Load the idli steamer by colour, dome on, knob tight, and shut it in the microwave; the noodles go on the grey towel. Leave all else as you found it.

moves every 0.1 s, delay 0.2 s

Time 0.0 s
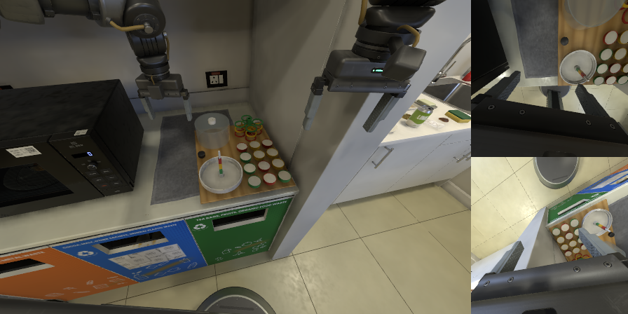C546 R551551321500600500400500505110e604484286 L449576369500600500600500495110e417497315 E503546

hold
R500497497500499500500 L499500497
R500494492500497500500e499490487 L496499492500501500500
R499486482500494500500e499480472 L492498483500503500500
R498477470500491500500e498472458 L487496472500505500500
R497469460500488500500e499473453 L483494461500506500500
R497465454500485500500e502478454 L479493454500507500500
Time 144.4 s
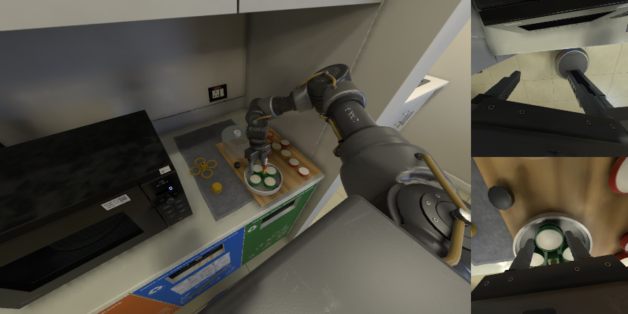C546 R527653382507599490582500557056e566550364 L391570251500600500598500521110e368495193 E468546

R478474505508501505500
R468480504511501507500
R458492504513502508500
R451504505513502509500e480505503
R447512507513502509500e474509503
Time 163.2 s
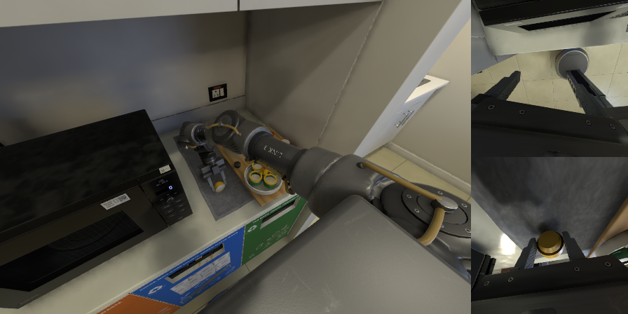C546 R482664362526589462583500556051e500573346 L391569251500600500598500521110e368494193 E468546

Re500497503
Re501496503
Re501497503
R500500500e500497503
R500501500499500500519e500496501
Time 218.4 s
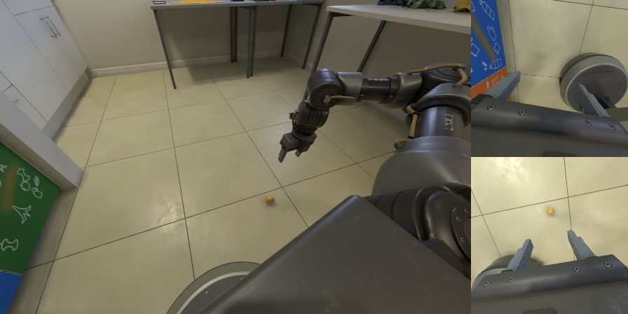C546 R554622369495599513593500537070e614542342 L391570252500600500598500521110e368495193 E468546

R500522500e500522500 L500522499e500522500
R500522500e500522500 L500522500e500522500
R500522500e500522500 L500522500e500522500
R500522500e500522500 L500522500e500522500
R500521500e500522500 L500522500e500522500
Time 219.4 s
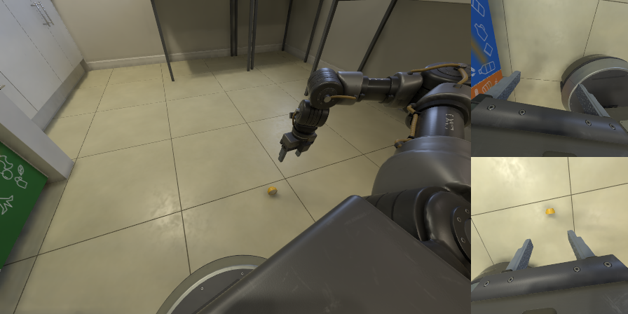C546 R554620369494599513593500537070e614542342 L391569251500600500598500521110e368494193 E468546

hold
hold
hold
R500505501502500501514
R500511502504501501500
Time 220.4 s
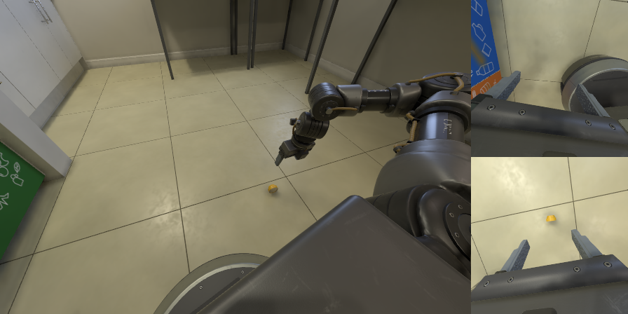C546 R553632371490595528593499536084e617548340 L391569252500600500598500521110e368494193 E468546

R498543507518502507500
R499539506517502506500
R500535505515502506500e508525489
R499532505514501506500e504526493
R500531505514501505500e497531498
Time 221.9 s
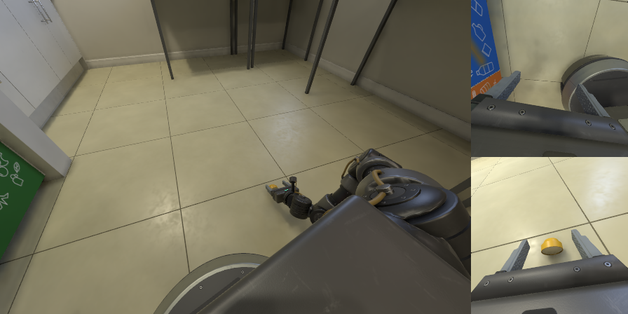C546 R551683378475548584596500528084e605601334 L391569252500600500598500521110e368494193 E468546

R500500500501500500500
hold
hold
hold
hold
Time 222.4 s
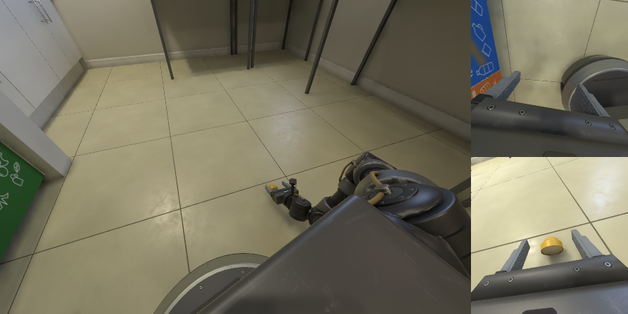C546 R551683378475547585596500528084e604602333 L391569252500600500598500521110e368494193 E468546

R500502500500500500488
R500505500
R499510500
R499514500
R499517500
R499517500499501500500
R499515499
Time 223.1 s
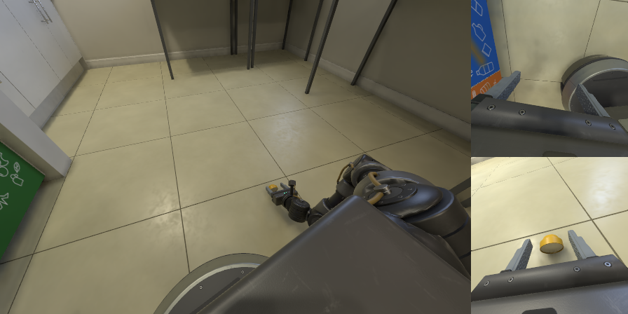C546 R551687378475547585596500528072e602605332 L391569252500600500598500521110e368494193 E468546

R500511500
R500507500
R500504500
hold
hold
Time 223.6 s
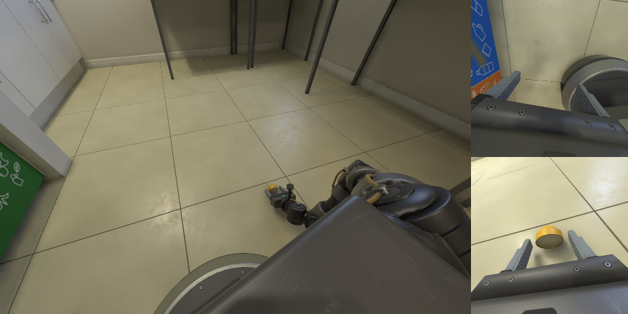C546 R551693378476547585596500527072e599608331 L391569252500600500598500521110e368494193 E468546

hold
R500500500500500500473
hold
hold
hold
hold
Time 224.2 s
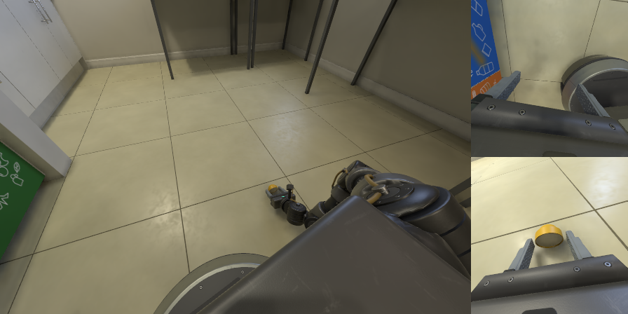C546 R551694378476547585596500527051e599609331 L391569252500600500598500521110e368494193 E468546

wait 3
R500498500
R500496500
R500495500497500499500
R500494500493500498500
R499494500489500497500
R500496499486500496500e512467515
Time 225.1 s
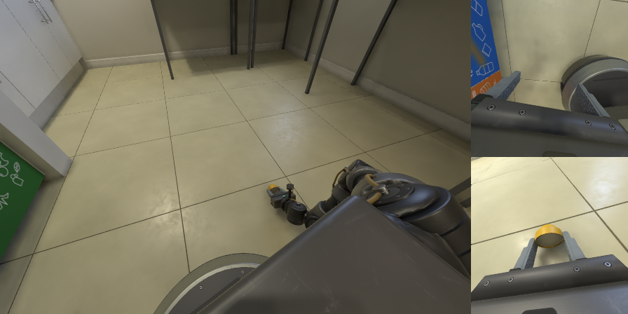C546 R551692378476550583596500527051e601605333 L391569251500600500598500521110e368494193 E468546

R500496498483500496500
R500496498482500495500
R500497497482500495500
R500497497482500495500
R500498496481500495500
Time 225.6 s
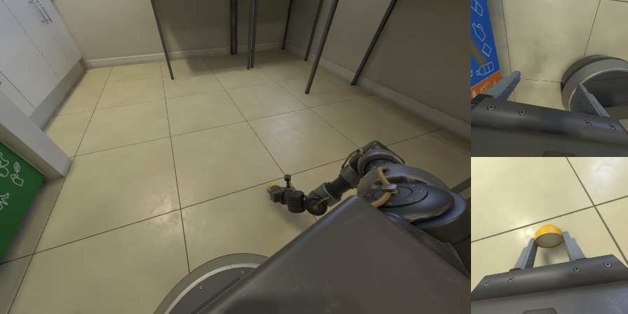C546 R551690377482573565596500527051e607589339 L391569252500600500598500521110e368494193 E468546

R500498496481500495500
R500498495481500495500
R500498495482500495500
R500499495482500494500
R500500495482500494500
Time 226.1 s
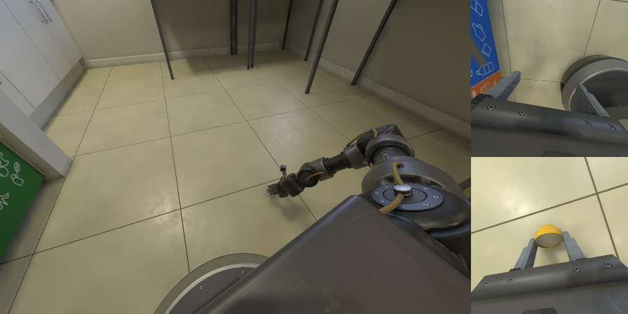C546 R551689375488590542596501527051e606580344 L391569252500600500598500521110e368494193 E468546

R500500494481500495500
R499500494482500495500
R499501493482500494500
R499501493482500494500
R499501493482500495500e471501514
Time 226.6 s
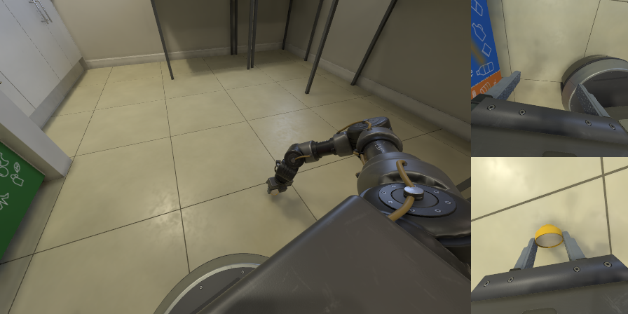C546 R551689372497600508596500527051e597579350 L391569252500600500598500521110e368494193 E468546

R500501492482500495500
R500502491482500495500
R500504491482500495500
R499504491482500495500
R499504491483500495500
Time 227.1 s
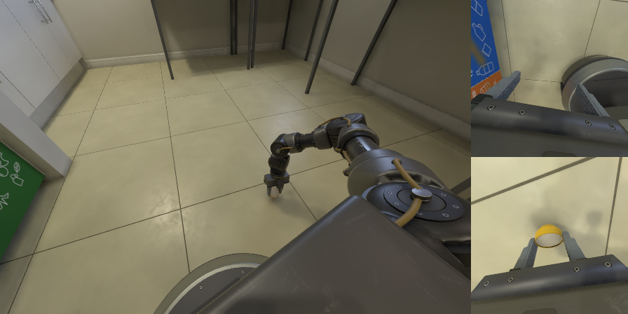C546 R551690368506597477596501527051e582582356 L391569252500600500598500521110e368494193 E468546

R499504492486500495500
R499504493489500496500
R500504496493499498500
R501505498
R501506499
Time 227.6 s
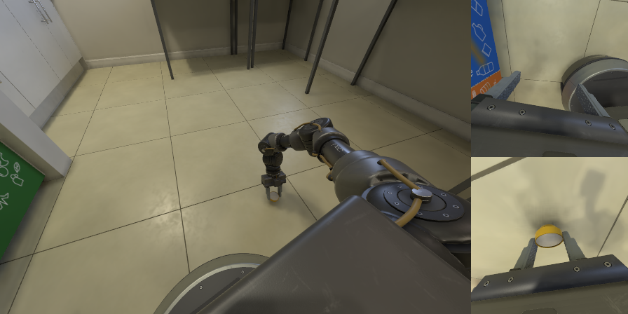C546 R550692364512589456596500527051e564588357 L391569252500600500598500521110e368494193 E468546

R500505500
R499503500
R500502500
hold
hold
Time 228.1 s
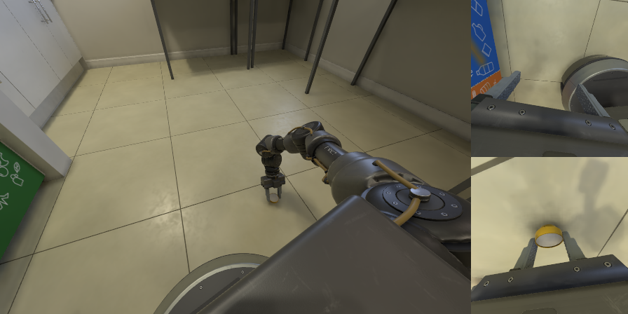C546 R550694364512588455596500527051e562590357 L391569252500600500598500521110e368494193 E468546

R501500500500500499514
hold
R500500500500500500500
hold
hold
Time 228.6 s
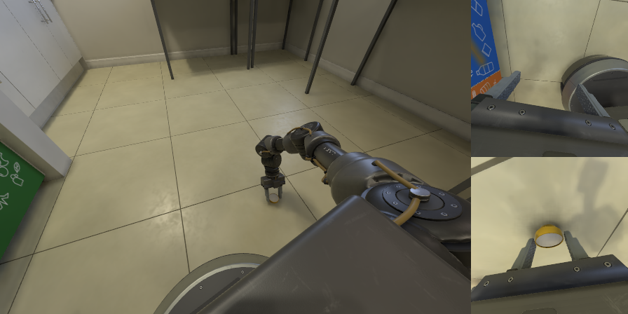C546 R551694364513588455596500527065e562590357 L391569252500600500598500521110e368494193 E468546

R500501500501500500500
R500501500504500501500
R500501500508500502500
R500501501511500503500
R499501501513500504500
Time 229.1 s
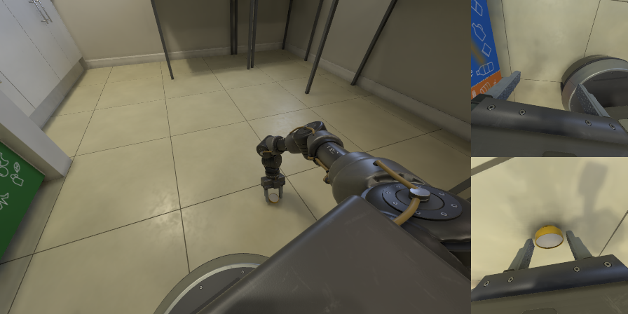C546 R551695364511592462596500527065e567588357 L391569252500600500598500521110e368494193 E468546

R499501501515500505500
R499500501515500505500
R499500501513501504500
R500500501509501503500
R500500500506500502500
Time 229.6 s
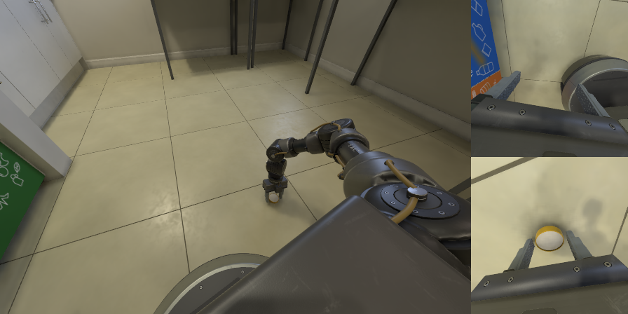C546 R550695365505598483596500527065e584584354 L391569252500600500598500521110e368494193 E468546

hold
hold
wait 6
R500500501
hold
R500499501
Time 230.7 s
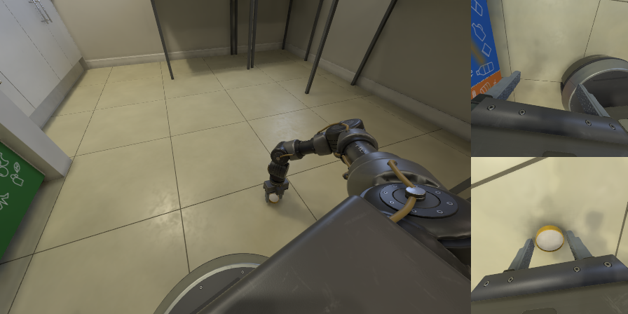C546 R550695365503599488596500527065e587584353 L391569252500600500598500521110e368494193 E468546

hold
R500499501500500500483
hold
hold
hold
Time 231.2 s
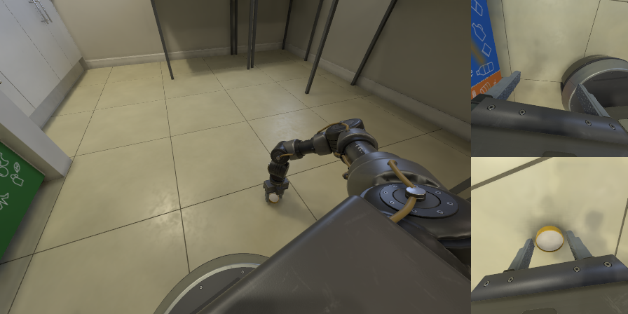C546 R550695365503599488596500527058e587584353 L391569252500600500598500521110e368494193 E468546

hold
hold
R500496500
R501491500
R501483500
R501475500500498500500
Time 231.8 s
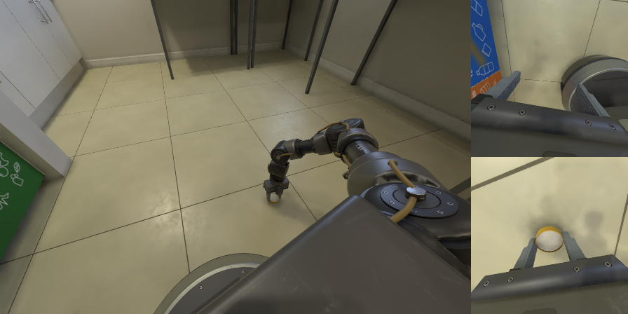C546 R550693365503599488596500527051e588583353 L391569252500600500598500521110e368494193 E468546

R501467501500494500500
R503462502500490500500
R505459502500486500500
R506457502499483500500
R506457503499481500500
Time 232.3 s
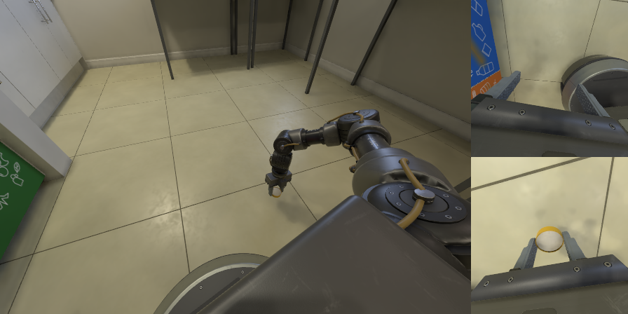C546 R552675366505599489591500542051e594573353 L391569252500600500598500521110e368494193 E468546

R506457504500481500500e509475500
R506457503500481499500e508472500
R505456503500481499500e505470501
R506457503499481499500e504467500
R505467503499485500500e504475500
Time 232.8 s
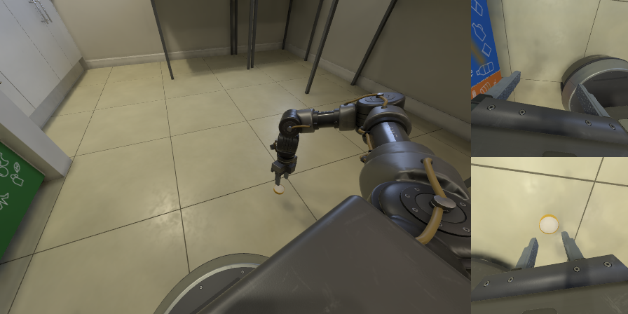C546 R555652367508599492571500570048e599560353 L391569251500600500598500521110e368494193 E468546

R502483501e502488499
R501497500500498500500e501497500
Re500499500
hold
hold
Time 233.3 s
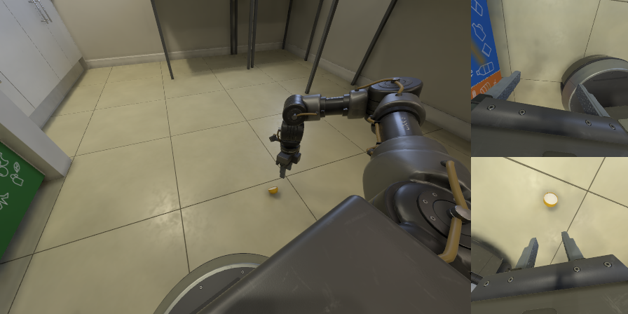C546 R556646368509599493563500577048e600553353 L391569252500600500598500521110e368494193 E468546

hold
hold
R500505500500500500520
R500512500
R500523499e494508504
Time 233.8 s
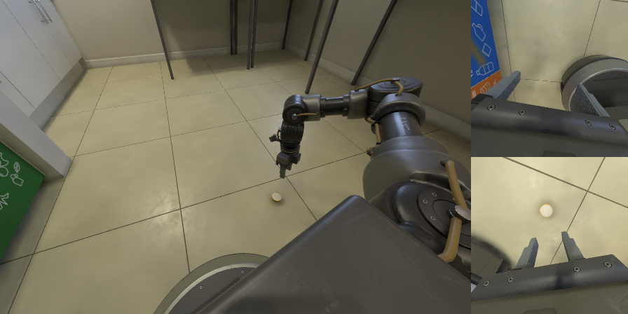C546 R556647368509599492564500577048e600553353 L391569252500600500598500521110e368494193 E468546

R499533499e490511505
R499543499
R499549499
R499552499
R499550499
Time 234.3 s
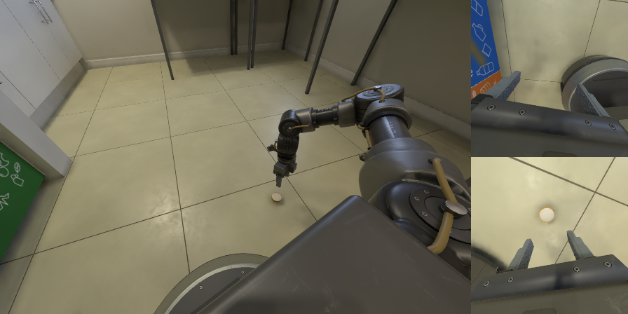C546 R555665368509599492564500577068e595561355 L391569252500600500598500521110e368494193 E468546

R499546499
R499539499
R499528499
R499517499
R500508500
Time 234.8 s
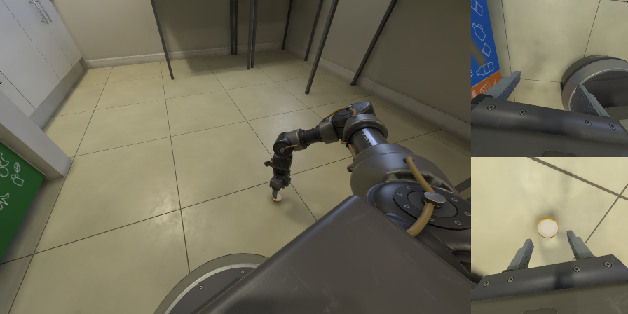C546 R555686367509599492564500577068e588574356 L391569251500600500598500521110e368494193 E468546

hold
hold
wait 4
R499501500
R499503500
R499508500
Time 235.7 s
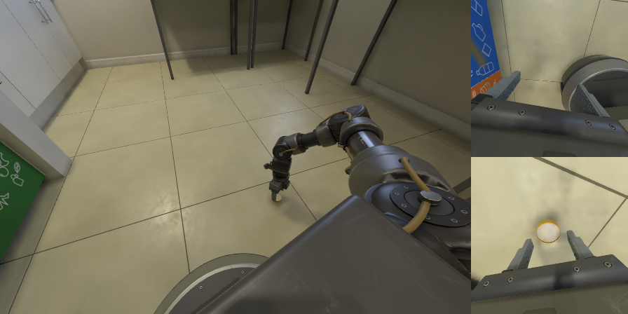C546 R555689367509599492564500577068e587575356 L391569252500600500598500521110e368494193 E468546

R500511500
R500513500
R500511500
R499509499
R499506500
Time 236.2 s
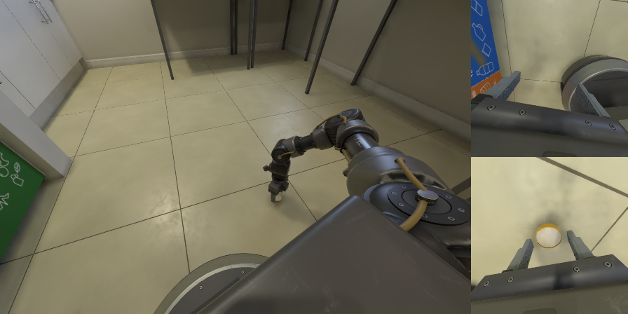C546 R554694367509599492564500577068e585578355 L391569252500600500598500521110e368494193 E468546

hold
hold
hold
R501500500500500500480
hold
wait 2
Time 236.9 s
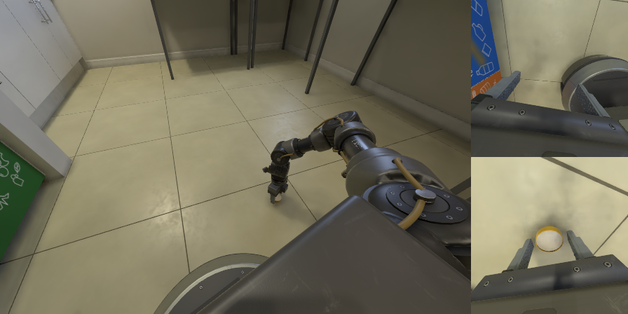C546 R554695367509599492564500577064e584580355 L391569252500600500598500521110e368494193 E468546

hold
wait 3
R500496500e498495503
R500491500e500492503
R499481500
R500473500
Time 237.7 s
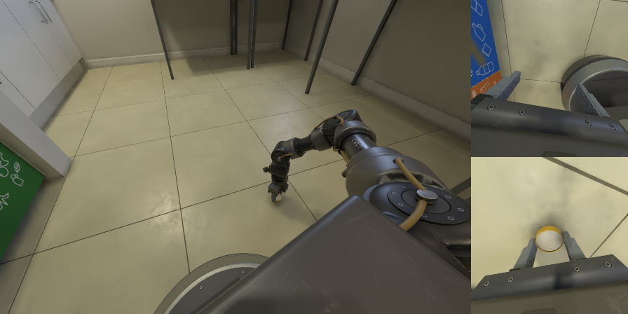C546 R554693367509599492564500577051e584577356 L391569251500600500598500521110e368494193 E468546

R501463500500498500500
R503455501499497499500
R504448501499496499500
R505445501500496500500
R506443500500496500500
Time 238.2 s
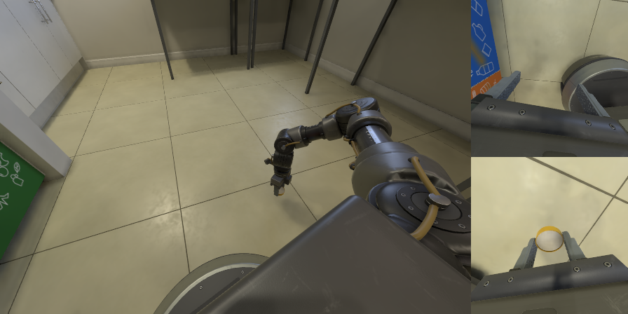C546 R555674367510599493561500579051e592566355 L391569252500600500598500521110e368494193 E468546

R506444500499495500500
R505443501499495499500e514471494
R505443501499495499500e511465495
R505443501500495499500e509460494
R506443501500495500500e506457492
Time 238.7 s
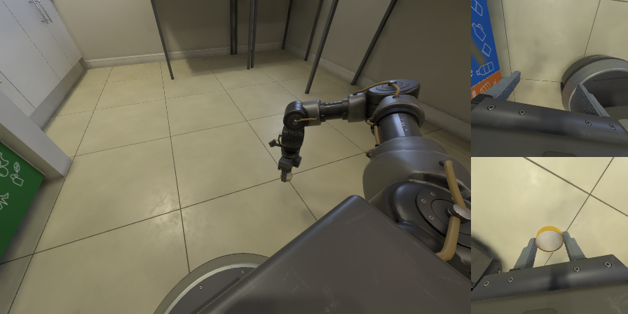C546 R558645367510599494554500584051e601551352 L391569251500600500598500521110e368494193 E468546

R505448500499496500500e506462491
R504453500499496500500e504472492
R504466500e502480494
R503479500500498499500e501486496
R501490500e498492499
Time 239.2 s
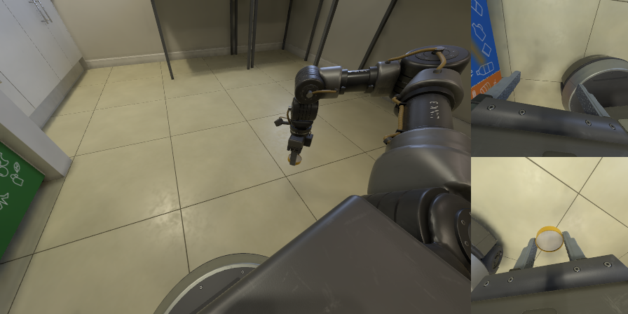C546 R560620368510599494548500588051e605534347 L391569252500600500598500521110e368494193 E468546

Re499497500
hold
hold
R500499500
R500497500e500497500 L500497500e500497500
R500494500e500493500 L500493500e500493500
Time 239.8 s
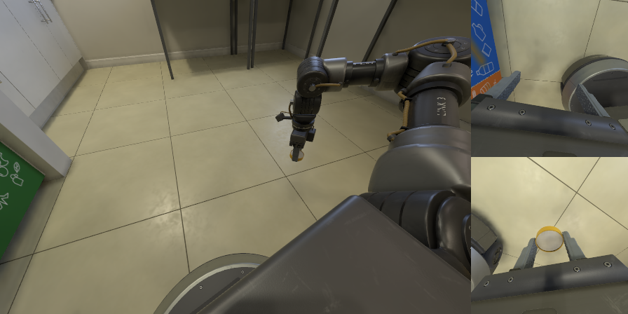C546 R561618368511599494547500588051e605532347 L391569252500600500598500521110e368494193 E468546

R500490500e500489500 L500490500e500489500
R500486500e500486500 L500487500e500487500
R500483500e500483500 L500484500e499484500
R500480500e500480500 L500480500e500480500
R500477500e500478500 L500477500e500478500
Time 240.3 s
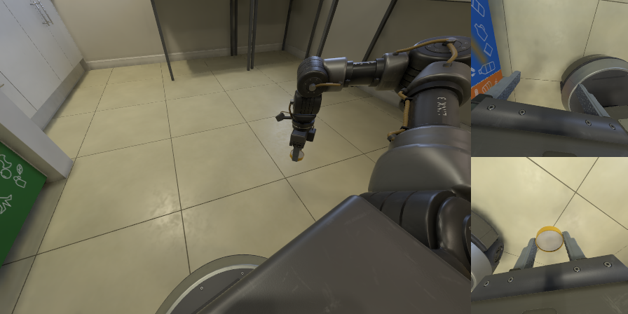C546 R561617368511599494547500588051e605533347 L391568252500600500598500521110e369495193 E468546

R500474500e500477500 L500474500e501477499
R500474500e500477499 L500474500e501477499
R500476500e500478500 L500476500e501477499
R500477500e500478500 L500477500e500477500
R500477500e500477500 L500478500e500477500
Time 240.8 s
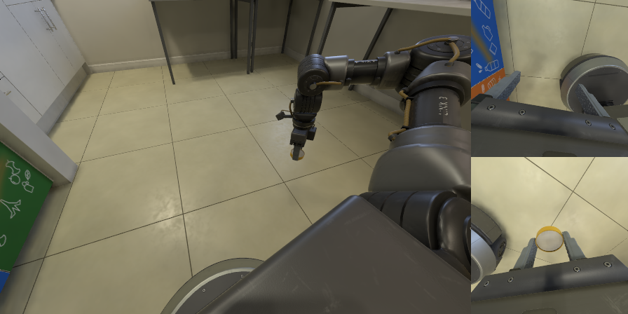C546 R561616368511599494547500588051e605531347 L391567252500600500598500521110e369494192 E468546

R500478500e500478500 L500479500e500478500
R499478500e500478500 L500478500e500478500
R500477500e500478500 L500477500e500478500
R500479500e500478500 L500479500e500479500
R500480500e500479500 L500480500e500480500
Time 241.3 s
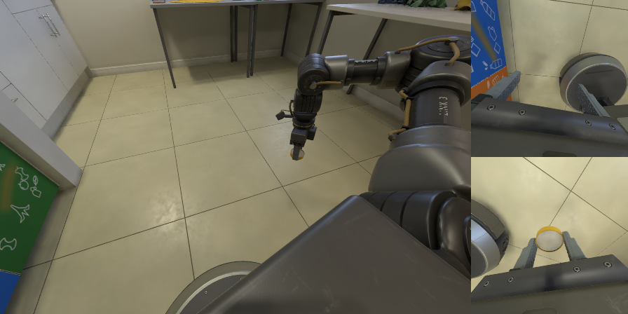C546 R561616368511599494547500588051e605531347 L391567252500600500598500521110e369493192 E468546

R500480500e500480500 L500480500e500480500
R500479500e500480500 L500479500e500480500
R500479500e500480500 L500479500e500480500
R500481500e500480500 L500481500e499480500
R500479500e500479500 L500480499e500479500
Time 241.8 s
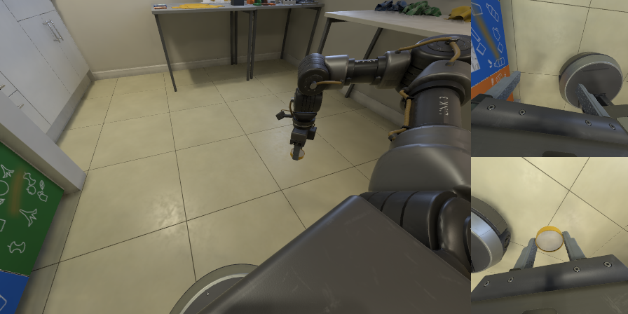C546 R561616368511599494547500588051e605532347 L391566252500600500598500521110e369494192 E468546

R500478500e500478500 L500479500e500478500
R500478500e500479500 L500478500e500479500
R500479500e500479500 L500479500e500479500
R500479500e500479500 L500479500e500479500
R500479500e500479500 L500479500e500479500
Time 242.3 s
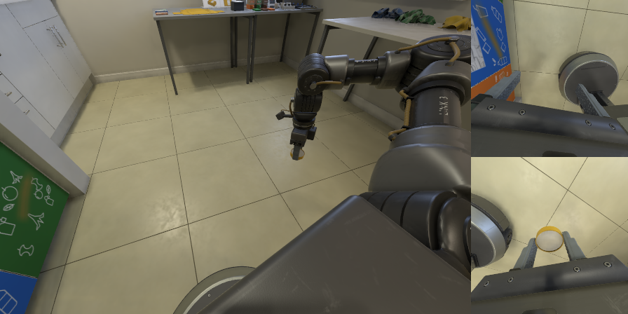C546 R561616368511599494547500588051e605531347 L391567252500600500598500521110e369493192 E468546

R500479500e500480500 L500479500e500479500
R500479500e500479500 L500479500e500479500
R500479500e500479500 L500479500e500479500
R500479500e500479500 L500480499e499479500
R500478500e500478500 L500478500e499478500
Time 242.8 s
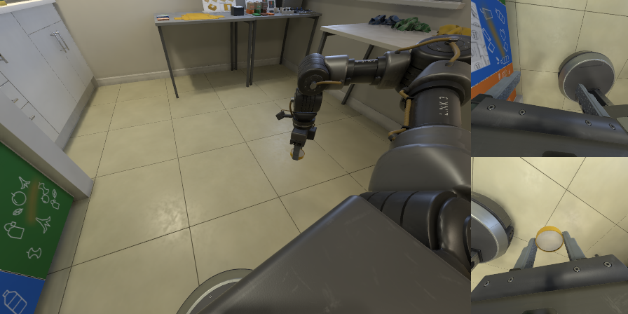C546 R561616368511599494547500588051e605532347 L391567252500600500598500521110e369494192 E468546

R500476499e500477500 L500477500e500477500
R500478499e500478500 L500478500e500478500
R500478500e500478500 L500478500e500478500
R500479500e500478500 L500479500e500479500
R500478500e500479500 L500479500e500479500
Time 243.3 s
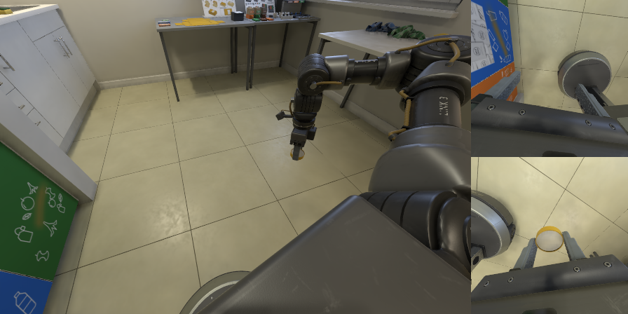C546 R561616368511599494547500588051e605533347 L391567252500600500598500521110e369495192 E468546

R500479500e500479500 L500479499e500479500
R500478500e500479500 L500478500e500478500
R500478500e500478500 L500478500e500478500
R499478500e500478500 L500479500e500478500
R500479500e500478500 L500479500e500479500
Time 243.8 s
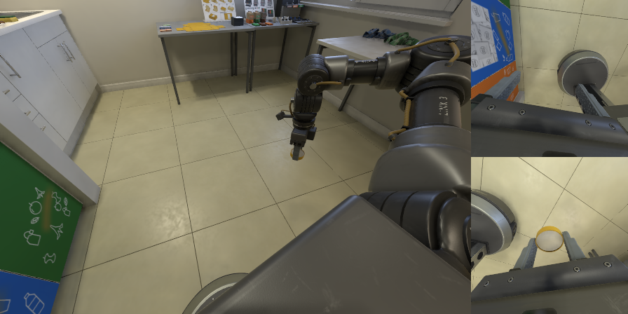C546 R561616368511599494547500588051e605533347 L391567252500600500598500521110e369495192 E468546

R500479500e500479500 L500479500e500479500
R500478500e500479500 L500479500e500479500
R500479500e500479500 L500480500e499479500
R500481500e500479501 L500481500e498480501
R500486500e499482501 L500485499e498482501
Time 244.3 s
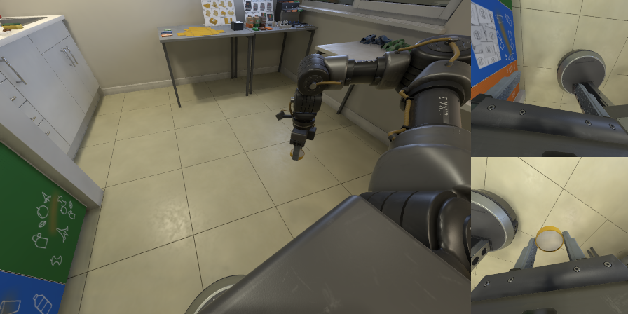C546 R561616368511599494547500588051e605531347 L391567252500600500598500521110e369493192 E468546

R500489500e500486501 L500489500e499486500
R500492500e500492500 L500493500e500492500
Re501496500 L500495500e500496500
hold
L500499499
